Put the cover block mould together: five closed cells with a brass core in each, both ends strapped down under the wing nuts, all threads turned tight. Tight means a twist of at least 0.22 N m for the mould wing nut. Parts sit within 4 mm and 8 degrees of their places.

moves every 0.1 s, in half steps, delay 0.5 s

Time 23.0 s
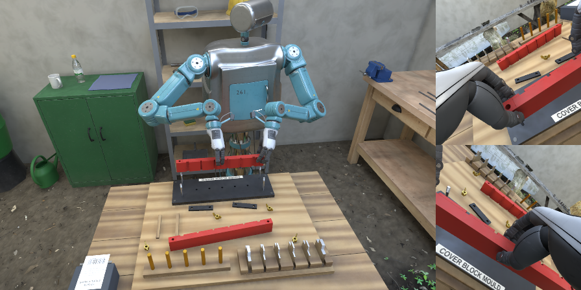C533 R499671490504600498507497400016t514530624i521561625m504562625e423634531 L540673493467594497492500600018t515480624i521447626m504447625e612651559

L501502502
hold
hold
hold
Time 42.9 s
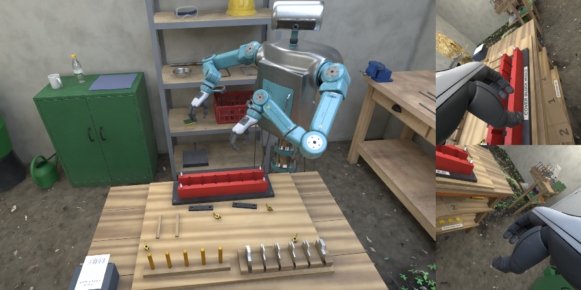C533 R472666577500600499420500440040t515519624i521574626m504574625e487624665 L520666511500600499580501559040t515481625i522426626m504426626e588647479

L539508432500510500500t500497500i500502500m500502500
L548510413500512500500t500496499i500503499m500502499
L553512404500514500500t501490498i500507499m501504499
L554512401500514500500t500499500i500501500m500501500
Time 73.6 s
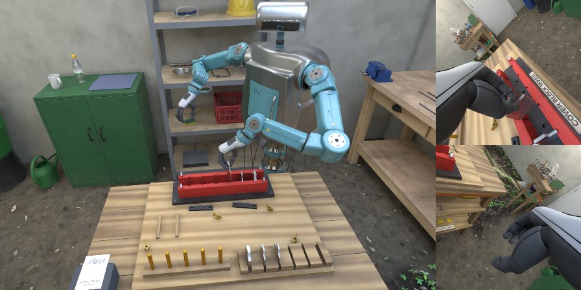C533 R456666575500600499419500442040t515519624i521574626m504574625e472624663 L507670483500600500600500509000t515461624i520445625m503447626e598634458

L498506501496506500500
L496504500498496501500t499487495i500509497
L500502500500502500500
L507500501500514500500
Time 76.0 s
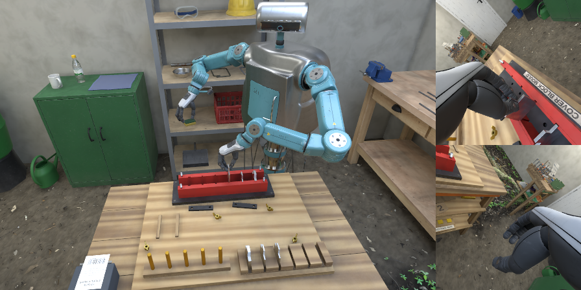C533 R456666575500600499419500442040t515519624i521574626m504574625e472624663 L506674483498600496600501495000t515461624i521445625m503447626e599633457

L502542499
L501536502t498487495
L500526500
L500514500
hold
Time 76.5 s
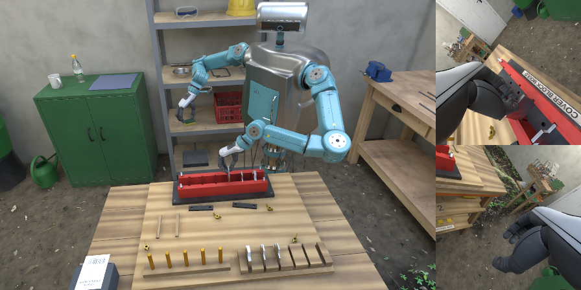C533 R456666575500600499419500442040t515519624i521574626m504574625e472624663 L506678483498600496600501495000t515461624i521445625m503447626e599634458

hold
L500500500t499493498i500504498m501504498
Lt501500500i500501500m500501500
Lt500501500i500499500m500499500
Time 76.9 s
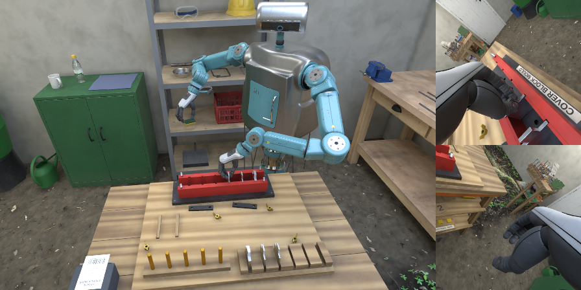C533 R456666575500600499419500442040t515519624i521574626m504574625e472624663 L507685483498600496600501495000t515461624i521445625m503447626e600637460

Lt500501500i500498500m500498500
L500500500t499502500i500498500m500497500
Lt500502500i500497500m500497500
Lt500508500i500492500m500490500
L500496500t500508500i500491500m500489499
L500476500
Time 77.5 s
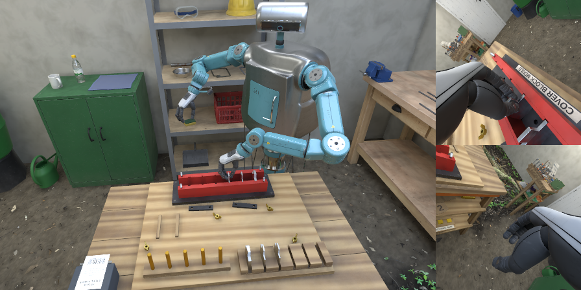C533 R456666575500600499419500442040t515519624i521574626m504574625e472624663 L507686483498600495600501495003t515463625i521444625m503446626e600637460

L502458495
L516454465m501499500
L530462433502498499500
L540478409502496499500
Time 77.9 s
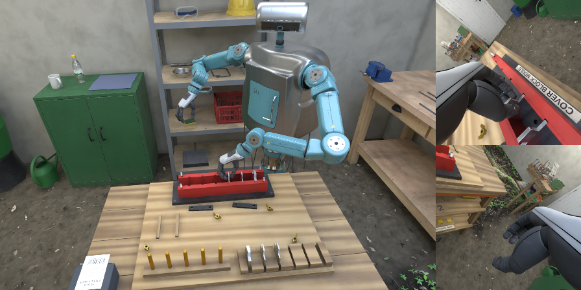C533 R456666575500600499419500442040t515519624i521574626m504574625e472624663 L507685483498600495600501495017t515470625i521437625m503437626e600637460

L542494400502494499500
L544502397502494499500
L545504396502494499500
L545504396
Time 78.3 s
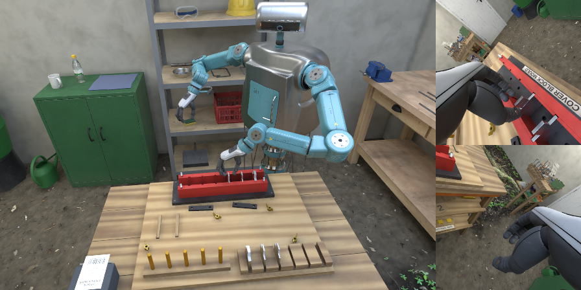C533 R456666575500600499419500442040t515519624i521574626m504574625e472624663 L509678478498600495600501495024t515472624i521434625m504433625e602634458

L545504396502496499500
L545504396502494499500
L545504396500494500500
L546504398500496500500
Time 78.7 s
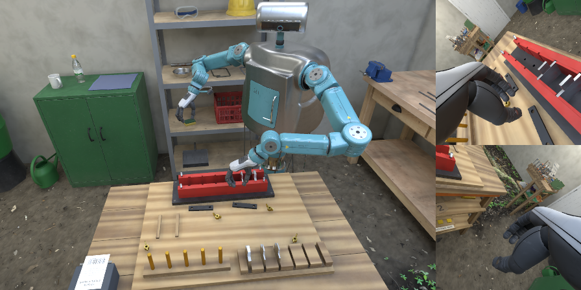C533 R456666575500600499419500442040t515519624i521574626m504574625e472624663 L519676455499600497600501499024t515472625i521434625m504433625e615624455

L546504398499496498500
L544504397499494498500
L544504399502494499500
L541506402e460504493
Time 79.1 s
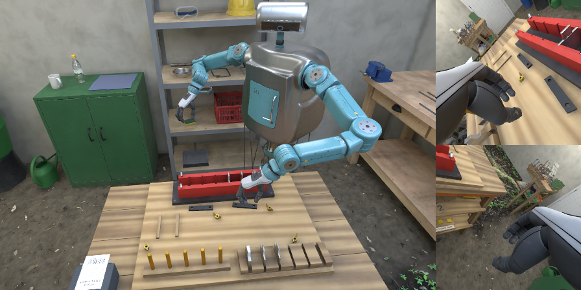C533 R456666575500600499419500442040t515519624i521574626m504574625e472624663 L527677435499600499600501503024t515472625i521434625m504433625e619620455

L539512412499496498500
L529516436
L518520460499498498500
L507512482
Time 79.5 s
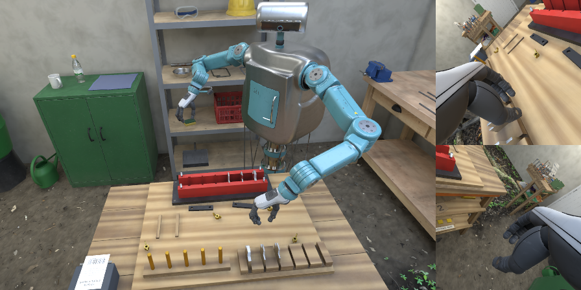C533 R456666575500600499419500442040t515519624i521574626m504574625e472624663 L537678411500600500600500507024t515472625i521434625m504433625e617621454

hold
L502500499
hold
hold
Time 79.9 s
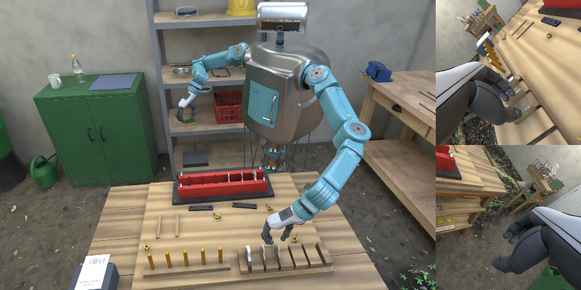C533 R456666575500600499419500442040t515519624i521574626m504574625e472624663 L543681397500600500600500508024t515472625i521434625m504433625e607622453

hold
L500514500t500494500i500505500m500504500
L500528500
L500532500501498502500i500505500m500504500
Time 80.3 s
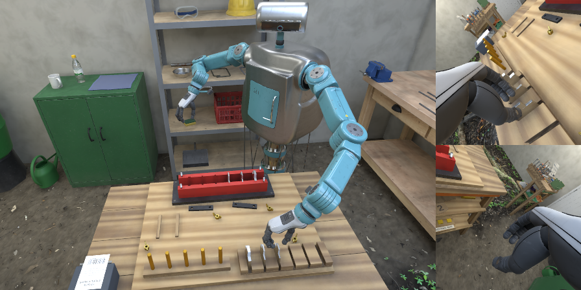C533 R456666575500600499419500442040t515519624i521574626m504574625e472624663 L544681396501600500600499509024t515472625i521434625m504433625e607622453

L500528500t500495500i500505500m500505500
L500518500t500495500i500505500
Lt500495500i500505500m500505500
Lt500495500i500506500m500505500
Lt500495500i500505500m500505500
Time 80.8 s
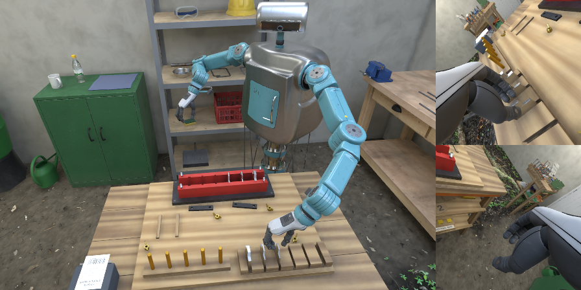C533 R456666575500600499419500442040t515519624i521574626m504574625e472624663 L544684396501600500600499509017t515469625i521437625m504436625e606623453

Lt500499500i500501500m500505500
L500502500t500495499i499503499m500501500
Lt501489496i499507497m500501498
Lt502484494i499510496m500503498
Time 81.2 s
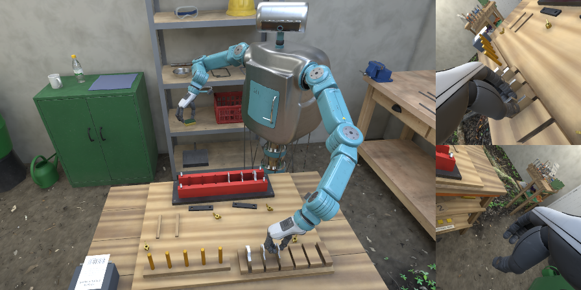C533 R456666575500600499419500442040t515519624i521574626m504574625e472624663 L544688396500600500600500510006t515463625i521443626m504441625e604625454

L500496500t502483494i499511496m500504498
L500486500t502485494m500505498
L500470500
L497456503
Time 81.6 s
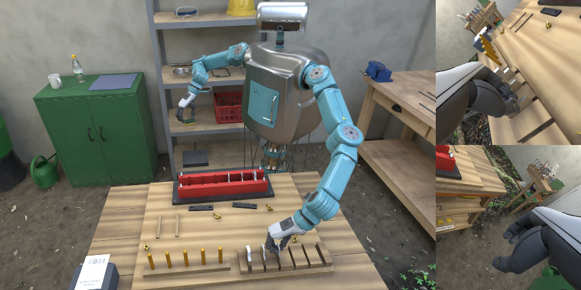C533 R456666575500600499419500442040t515519624i521574626m504574625e472624663 L544688396500600500600500509002t515462625i521445626m504445626e604625454

L483448527
L468452553
L456466575
L449480584e531486502
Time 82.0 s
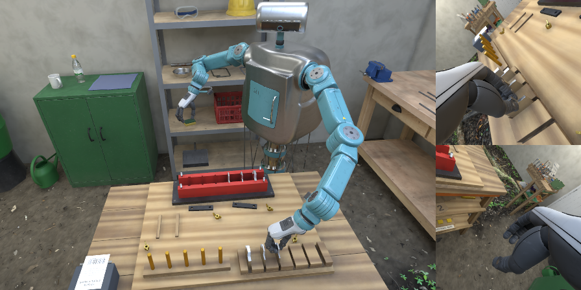C533 R456666575500600499419500442040t515519624i521574626m504574625e472624663 L544687396500600500600500509000t515460625i521445626m504444625e605625454

L445488590e517488499
L443488591
L443488591
L443488591
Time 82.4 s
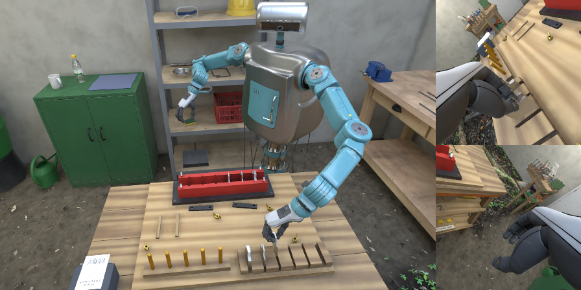C533 R456666575500600499419500442040t515519624i521574626m504574625e472624663 L539677403500600500600500510000t515460624i521446626m504445625e614621454

L445490590
L445488590
L445488590
L445488590
